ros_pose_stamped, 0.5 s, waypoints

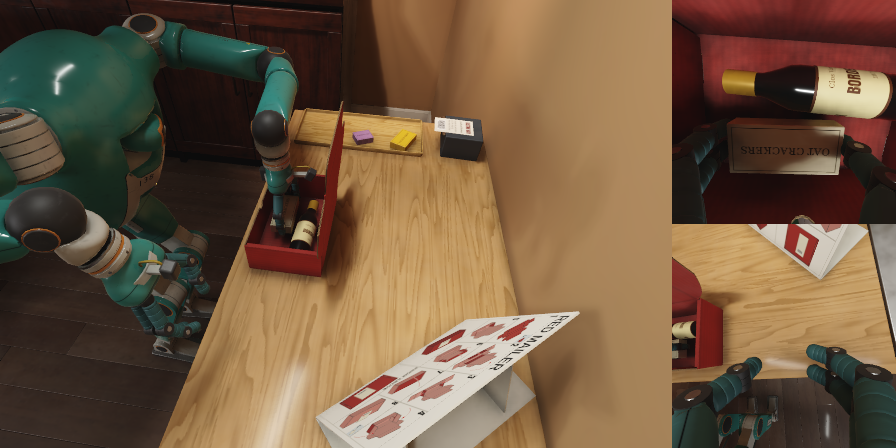R 438 -413 975, 43 14 -89, -3 -99 -17, 45, tips 0 -31 146, 12 31 147, -12 31 147. L 491 -50 826, 9 0 -100, 1 -100 0, 102, tips 0 61 146, 12 -58 147, -12 -58 147. Base. Camera 684 -691 1499, -8 67 -73, 99 14 3
right_pose: {position: {x: 0.4383, y: -0.4134, z: 0.9745}, orientation: {x: -0.973, y: 0.031, z: -0.217, w: 0.079}}
right_gripper: {position: 0.0450}
right_thumb: {thumb_x: 0.0000, thumb_y: -0.0313, thumb_z: 0.1457}
right_index: {index_x: 0.0115, index_y: 0.0307, index_z: 0.1468}
right_middle: {middle_x: -0.0115, middle_y: 0.0310, middle_z: 0.1468}
left_pose: {position: {x: 0.4912, y: -0.0502, z: 0.8262}, orientation: {x: 0.999, y: 0.005, z: 0.043, w: 0.001}}
left_gripper: {position: 0.1023}
left_thumb: {thumb_x: 0.0000, thumb_y: 0.0613, thumb_z: 0.1458}
left_index: {index_x: 0.0115, index_y: -0.0584, index_z: 0.1469}
left_middle: {middle_x: -0.0115, middle_y: -0.0578, middle_z: 0.1465}
base: {forward: 0.0000, left: 0.0000, turn_left: 0.000}

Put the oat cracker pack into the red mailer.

right_pose: {position: {x: 0.4382, y: -0.4133, z: 0.9744}, orientation: {x: -0.972, y: 0.031, z: -0.217, w: 0.079}}
right_gripper: {position: 0.0456}
right_thumb: {thumb_x: 0.0000, thumb_y: -0.0313, thumb_z: 0.1456}
right_index: {index_x: 0.0115, index_y: 0.0315, index_z: 0.1467}
right_middle: {middle_x: -0.0115, middle_y: 0.0308, middle_z: 0.1470}
left_pose: {position: {x: 0.4909, y: -0.0503, z: 0.8007}, orientation: {x: 0.999, y: 0.005, z: 0.044, w: 0.001}}
left_gripper: {position: 0.1077}
left_thumb: {thumb_x: 0.0000, thumb_y: 0.0649, thumb_z: 0.1454}
left_index: {index_x: 0.0115, index_y: -0.0614, index_z: 0.1468}
left_middle: {middle_x: -0.0115, middle_y: -0.0609, middle_z: 0.1464}
base: {forward: -0.0001, left: -0.0001, turn_left: 0.000}
